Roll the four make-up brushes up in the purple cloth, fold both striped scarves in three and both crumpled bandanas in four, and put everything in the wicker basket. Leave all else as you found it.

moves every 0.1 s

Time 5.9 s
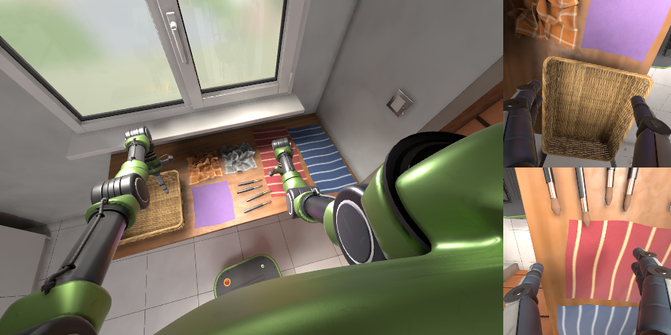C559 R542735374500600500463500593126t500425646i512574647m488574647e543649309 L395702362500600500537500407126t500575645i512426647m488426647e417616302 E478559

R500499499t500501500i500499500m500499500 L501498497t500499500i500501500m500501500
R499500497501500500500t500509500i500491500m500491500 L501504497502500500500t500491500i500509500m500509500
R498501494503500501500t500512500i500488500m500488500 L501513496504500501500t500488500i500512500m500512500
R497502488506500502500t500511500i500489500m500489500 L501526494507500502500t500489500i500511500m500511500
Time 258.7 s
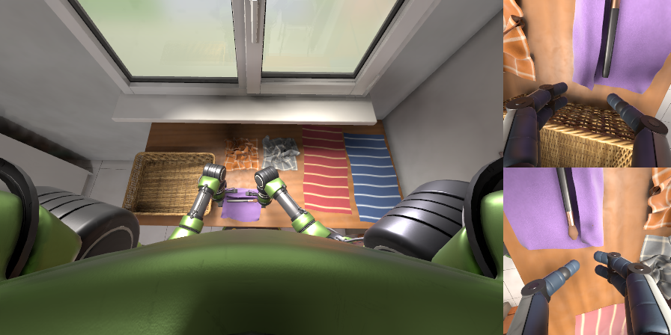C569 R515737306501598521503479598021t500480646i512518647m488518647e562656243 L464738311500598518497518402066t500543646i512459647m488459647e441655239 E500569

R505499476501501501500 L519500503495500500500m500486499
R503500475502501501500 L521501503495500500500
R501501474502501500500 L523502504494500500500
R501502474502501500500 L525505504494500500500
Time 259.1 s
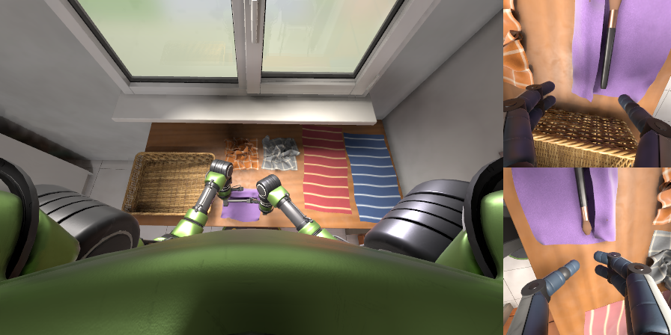C568 R516737298501597523504477597021t500480646i512518647m488518647e567654237 L471738312500599513497513401093t500556646i512445647m488446647e442656246 E500569

R500503474502501500500 L525508504494500500500
R500504474502501501500 L524511503494500500500
R500505474502501501500 L521513502494500500500
R498506476501501501500 L516515501495500499500
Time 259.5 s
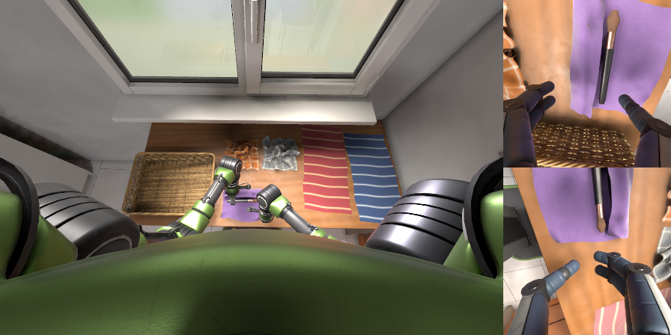C569 R516738290501597525506475597021t500480646i512518647m488518647e574653234 L479742313499600505497505400094t500556646i512445647m488445646e445656254 E500569

R498508478 L512516500495500499500
R496507483500502501500 L508514500
R497506487 L504511500498500500500
R498504492 L502507499
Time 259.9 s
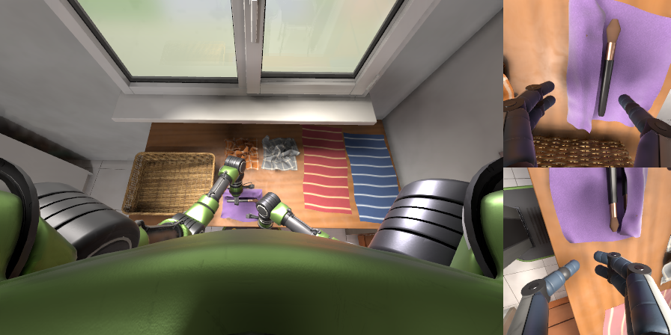C569 R515741284501597526507474596021t500480646i512518647m488518647e577652234 L482747314500600501497501400094t500556646i512445647m488445646e448656260 E500569

hold
R499500498
hold
hold
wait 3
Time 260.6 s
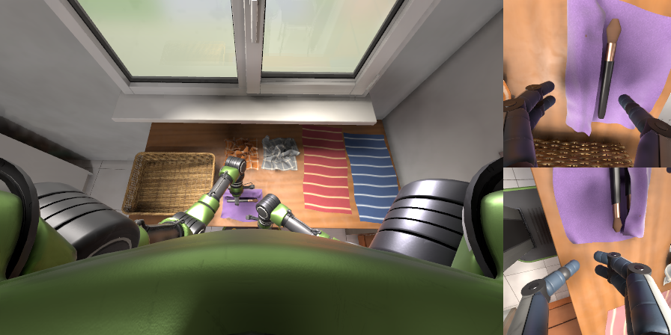C569 R515741283500597526508474596021t500480646i512518647m488518647e578652234 L482748313500600501497501400094t500556646i512445647m488445646e448656260 E500569

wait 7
L500502499
L500504499
L500508499
L499510499
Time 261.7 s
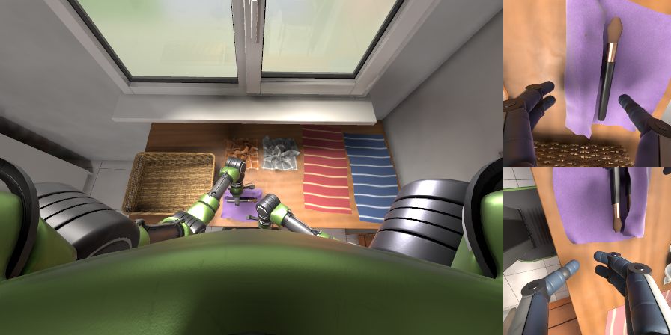C569 R515741283500597526508474596021t500480646i512518647m488518647e578652234 L482749313500600501497501400094t500556646i512445647m488445646e448656261 E500569

L499512499
L500513500
L500511499
L500508499
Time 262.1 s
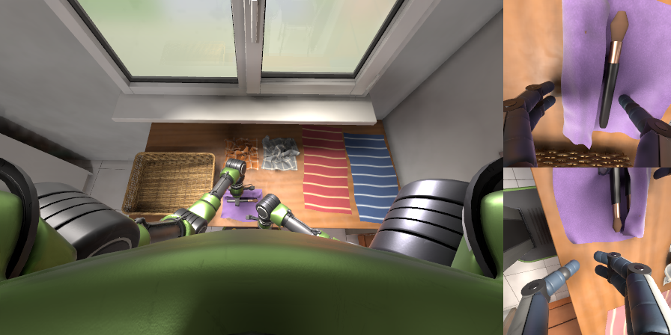C569 R515741283500597526508474596021t500480646i512518647m488518647e578652234 L482754313500600500497500400094t500556646i512445647m488445646e449656263 E500569

hold
L500502500
hold
hold
hold
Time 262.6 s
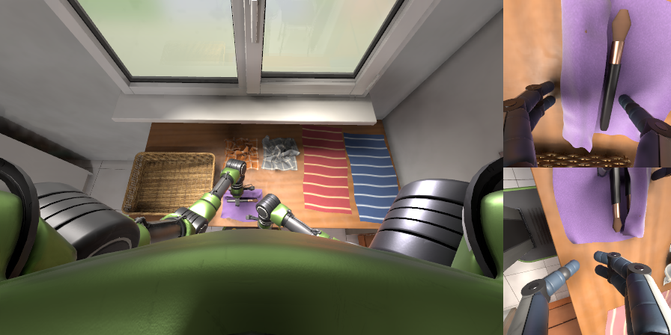C569 R515741283500597526508474596021t500480646i512518647m488518647e578652234 L482755314500600501497501400094t500556646i512445647m488445646e450656264 E500569

hold
hold
L499499499
hold
hold
L499500499
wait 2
Lt500493500i500508500m500509500
Lt500489500i500512500m500513500
L500499500t500489500i500512500m500513500
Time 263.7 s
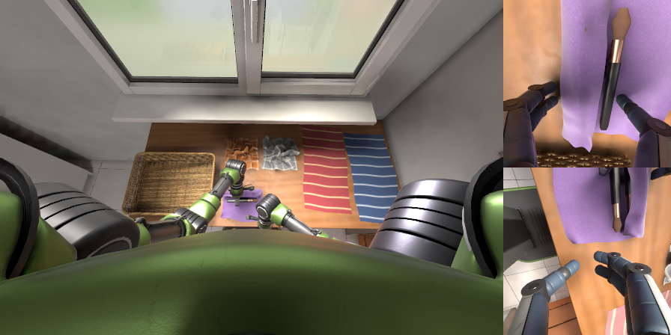C569 R515741283500597526508474596021t500480646i512518647m488518647e578652234 L482755313500600501497501400082t500550646i512451647m488452646e450656264 E500569

Lt500489500i500512500m500512500
Lt500489500i500512500m500512500
Lt500488500i500512500m500511500
Lt500494500i500505500m500505500
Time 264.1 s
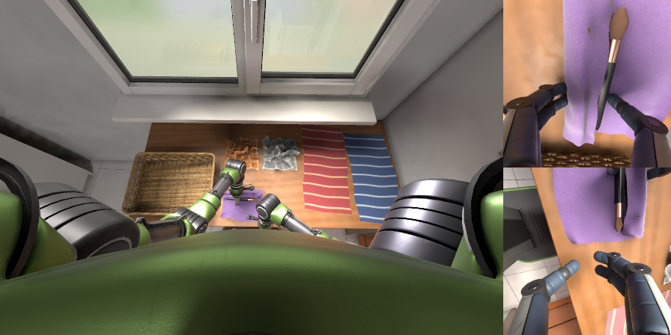C569 R515741283500597526508474596021t500480646i512518647m488518647e578652234 L482755314500600501497501400054t500537646i512465647m488466647e450656264 E500569

Lt500495500i500505500m500504500
Lt500497499i500503500
Lt500494498i500505499m500505499
Lt500490498i500508499m500507499
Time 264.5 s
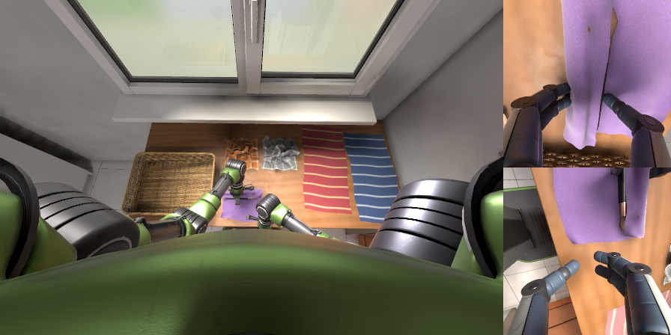C569 R515741283500597526508474596021t500480646i512518647m488518647e578652234 L482755314500600501497501400045t500532645i512469647m488470646e450656264 E500569

Lm500507499
Lt500501501i500500501m500499500
L500500500i500499500
Li500500499m500499501
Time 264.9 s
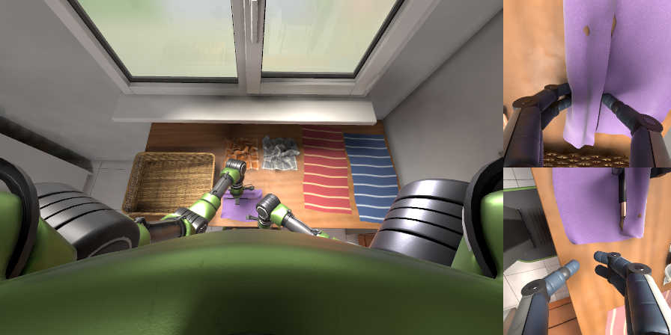C569 R515741283500597526508474596021t500480646i512518647m488518647e578652234 L482755314500600501497501400044t500531645i512470647m488470646e450656264 E500569

L500500501
Li500501500
hold
L499500500m500501499
